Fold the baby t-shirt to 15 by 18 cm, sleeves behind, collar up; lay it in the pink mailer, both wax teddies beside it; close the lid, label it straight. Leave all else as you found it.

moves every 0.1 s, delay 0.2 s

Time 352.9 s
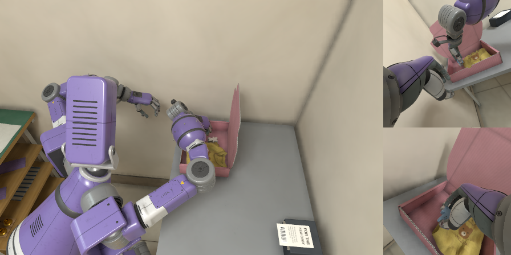C548 R513728451497599513597500523039t515518624i521573626m504571625r487566622e511686366 L458708459527596503405528488029t515475624i521431626m504431625r487430622e353693471

R501525501
R500519500
R500510500
R500503500
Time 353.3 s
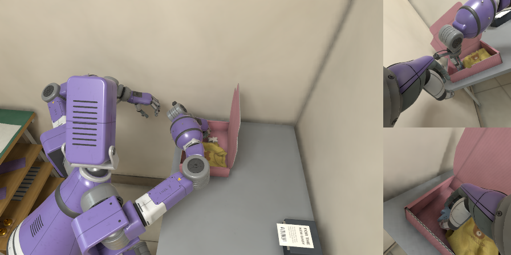C548 R513739456497599514598500518039t515518624i521573626m504571625r487566622e508692371 L458708458527596503405528488029t515475624i521431626m504431625r487430622e353693471

hold
hold
R500502500
R500503500
R500504500
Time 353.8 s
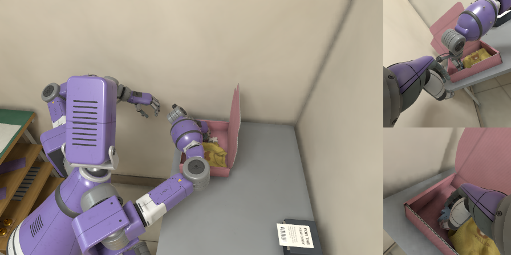C548 R513741456497599514598500518039t515518624i521573626m504571625r487566622e508694371 L458708458527596503405528488029t515475624i521431626m504431625r487430622e353693471

R500503499
R500503499e501497498
R500503499
hold
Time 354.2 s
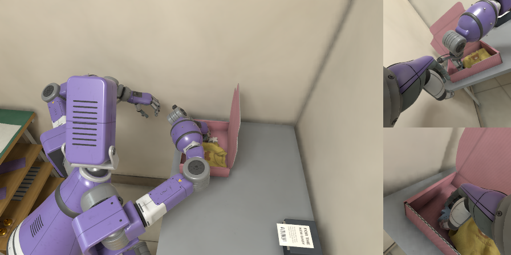C548 R513743456497599514598500518039t515518624i521573626m504571625r487566622e509695371 L458708458527596503405528488029t515475624i521431626m504431625r487430622e353693471

hold
hold
Rt500504500i500497500m500498500
Rt500501500i500499500m500499500
Rt500499500i500501500m500501500r500501500
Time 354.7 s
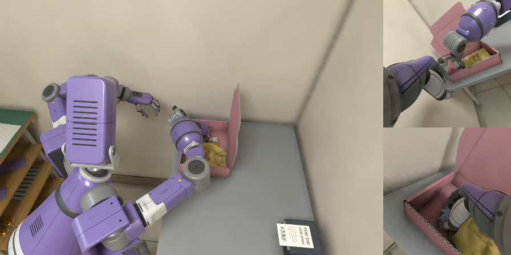C548 R513744456497599514598500518039t515518624i521573626m504571625r487566622e509694371 L458708458527596503405528488029t515475624i521431626m504431625r487430622e353693471

Rt500499500i500502500m500502500r500502500
Rt500499500i500502500m500503500r500503500
Rt500499500m500502500
hold
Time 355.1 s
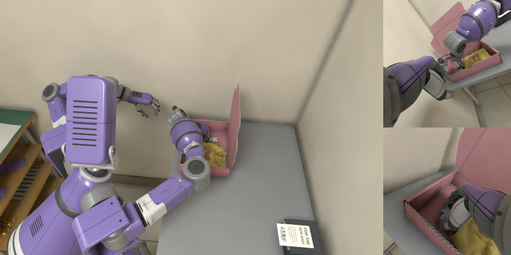C548 R513744456497599514598500518043t515516624i521575626m504572626r487567622e509694371 L458708458527596503405528488029t515475624i521431626m504431625r487430622e353693471

Rt500501500i500501500m500502500r500505500
Rt500499500i500504500m500505500r500511500
hold
Ri500502500
hold
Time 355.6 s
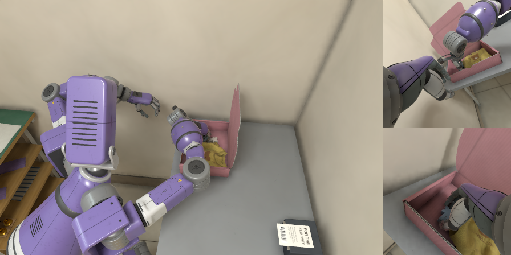C548 R513744456497599514598500518045t515516624i521577626m504576626r487573622e509694371 L458708458527596503405528488029t515475624i521431626m504431625r487430622e353693471

Rt500499500i500501500m500501500r500501500
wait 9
R500499500
hold
R500498500
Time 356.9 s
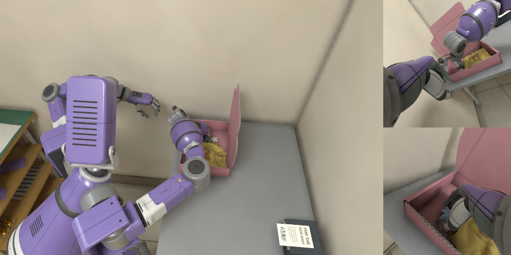C548 R513744456497599514598500518050t515514624i521580626m504579626r487580622e509694371 L458708458527596503405528488029t515475624i521431626m504431625r487430622e353693471

R500498500
R500498500
R500498500
R500497500
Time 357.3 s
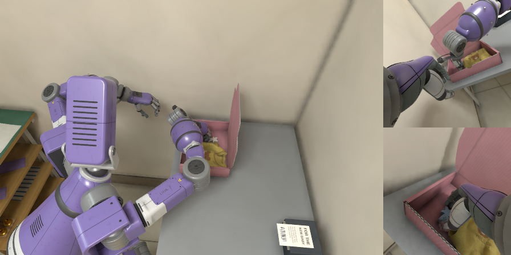C548 R513743456497599514598500518050t515514624i521580626m504579626r487580622e509693371 L458708458527596503405528488029t515475624i521431626m504431625r487430622e353693471

R500496500
R500496500
R500496500
R500496500
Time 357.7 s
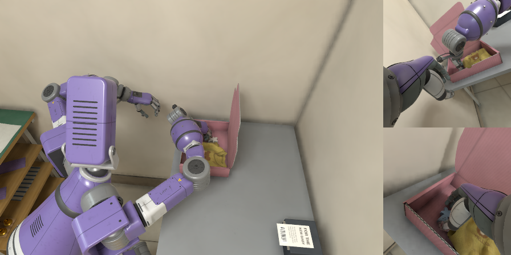C548 R513741456497599514598500518050t515514624i521580626m504579626r487580622e509693371 L458708458527596503405528488029t515475624i521431626m504431625r487430622e353693471

R500495500
R500495500
R500495500
R500489498500500499500t500501500i500498500m500499500r500499500
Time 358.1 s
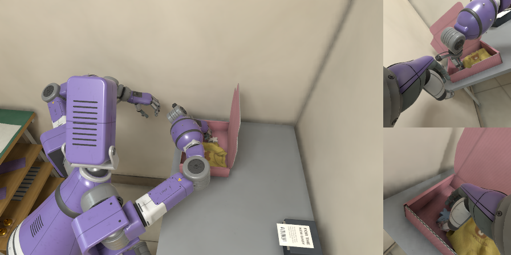C548 R513740456497599514598500518050t515514624i521580626m504579626r487580622e509692371 L458708458527596503405528488029t515475624i521431626m504431625r487430622e353693471

R500479494501500498500
R500472489502500498500t501502500r500497500
R500470485503500498500t501507499i500497499m500497499
R500472482503499498500t500504500i500496500m500496500r500496500e509485483
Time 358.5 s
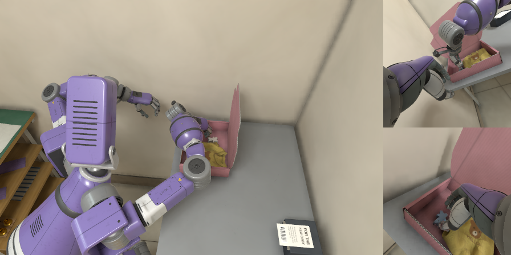C548 R513733454499599515598498518049t515515624i521578626m504579626r487579622e509690370 L458708459527596503405528488029t515475624i521431626m504431625r487430622e353693471

R500474479503498498500t500503500i500497500m500498500e510483479
R499479477502498499500m500498500
R499483477502498499500t500501500i500498500r500498500
R499486480t500506499i500496499m500497499r500498500
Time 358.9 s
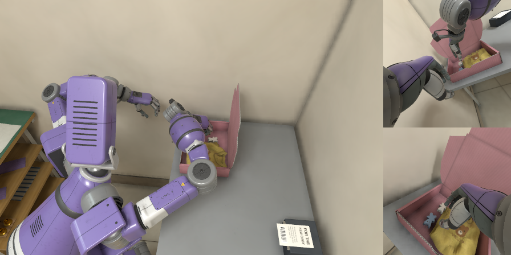C548 R513721446502598520598494520041t515520624i521575626m504575625r487575622e513683362 L458708458527596503405528488029t515475624i521431626m504431625r487430622e353693471

R499491485501499500500t500501500i500499500m500499500
R500495490t500504500i500497500m500498500
Rt500498500i500501500
Rt500499500
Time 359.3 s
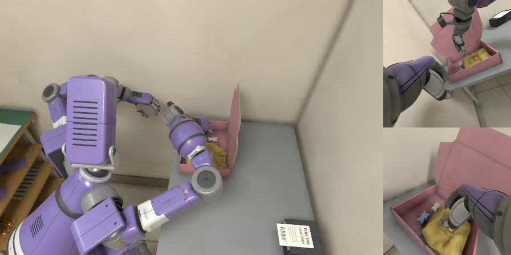C548 R513716438502598522597493522036t515522624i521572625m504573625r487573622e517681354 L458708458528596503405528488029t515475624i521431626m504431625r487430622e353694471

Ri500501500
hold
B499501497
B497502487
R499500500 B493504472
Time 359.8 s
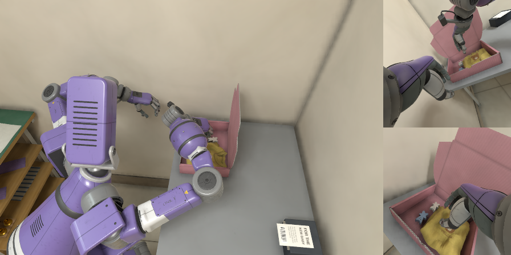C548 R513716438502598522597493522036t515522624i521572625m504572625r487573622e517680353 L458708458527596503405528488029t515475624i521431626m504431625r487430622e353694471

B490506458
B488509447
B486511437
B484512430
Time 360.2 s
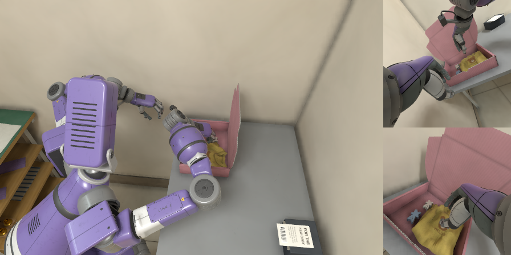C548 R516716429504598521599493514036t515522624i521572625m504572625r487573622e514680344 L463708454528596501404528495029t515475624i521431626m504431625r487430622e359694474

B483512427
B483512426
B484511429
B486510435
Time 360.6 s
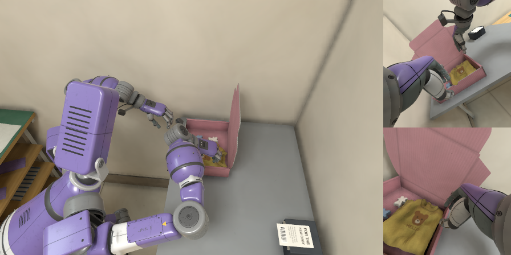C548 R521716404508598520600493494036t515522624i521572625m504572625r487573622e502680321 L475708439527596496405528515029t515475624i521431626m504431625r487430622e377694480

B487509442
B489508453
B492506464
B495503479
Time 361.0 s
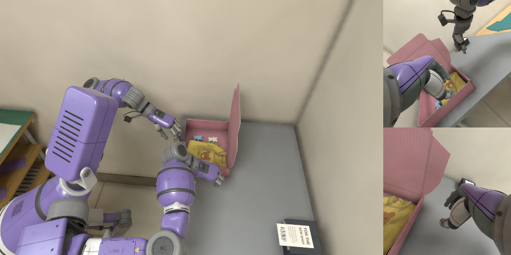C548 R522716379512598519596493475036t515522624i521572625m504572625r487573622e487681302 L483708423526596490410528534029t515475624i521431626m504431625r487430622e395694482

hold
hold
hold
hold
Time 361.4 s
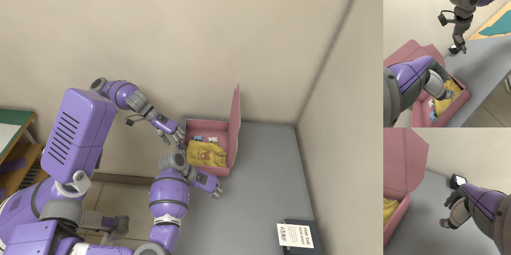C548 R521716370513598518594493468036t515522624i521572625m504572625r487573622e480681295 L485708416525596489413528540029t515475624i521431626m504431625r487430622e402694482

hold
R501496500501500500500 L504496506500498500500
R502491500502501499500 L510492514500496500500t500501500i500499500m500499500
R503485501503502499500 L516487521500494499500
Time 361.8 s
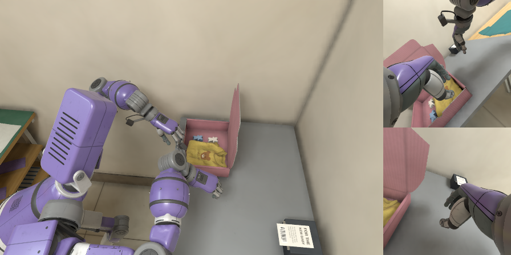C548 R521716370513598517594493468036t515522624i521572625m504572625r487573622e480680296 L485708416525596489413528540029t515475624i521431626m504431625r487430622e402694482

R504481502504502499500r500499500 L520484526500492499500
R504480503504501498500 L522483529500491499500
R505481503504501498500 L522483529500491498500r500499500
R506481504504502498500 L524483529500490498500
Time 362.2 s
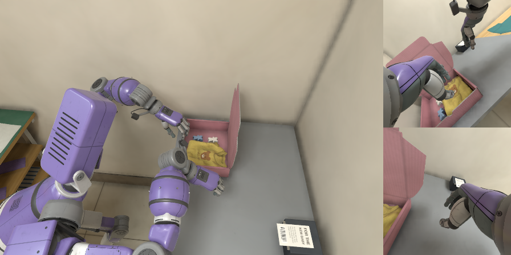C548 R522710371515597521594493465036t515522624i521572625m504572625r487573622e480679296 L491703425527596491410528532031t515476624i521430626m504430625r487430622e404693482

R506481504504502498500 L524483529500490499500
R506481504505502498500e498491503 L525484528500490499500
R507480505505502498500 L525484529500490499500t500501500i500499500m500499500
R507480506505502498500t500504500i500497500m500499500 L526483529500490499500
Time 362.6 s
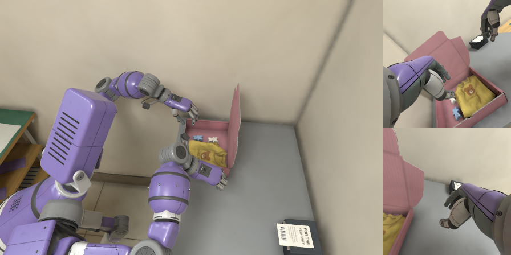C548 R524702373518595526593493463036t515522624i521572625m504572625r487572622e479676297 L501696437529595494407530519031t515476624i521430626m504430625r487429622e409693481

R507480507505502498500t500500501i500499500 L527482529500490499500
R508480508504503498500t500503500i500498500 L527482529501489500500
R508480509504503498500t500498500i500501500 L528482530501489500500r500499500
R508480510505502497500t500499500e498496506 L528483529500489499500e524490491
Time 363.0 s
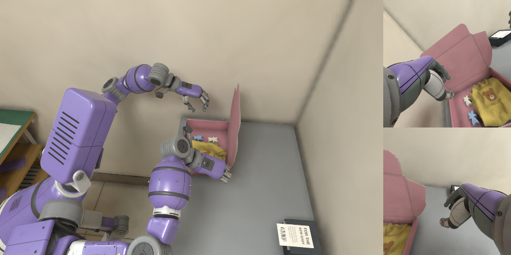C548 R527693375522592533591493459033t515523624i521571625m504572625r487572622e479673299 L513688450531595498405531505033t515477624i521429626m504429625r487429622e418691480

R509481511505502497500e498493510 L529484527500489499500e523488489
R511484511505503497500e498493512 L529487524501489499500
R511486511505503498500e498493513 L530490520501489500500
R513489511504503498500 L531494516501490500500
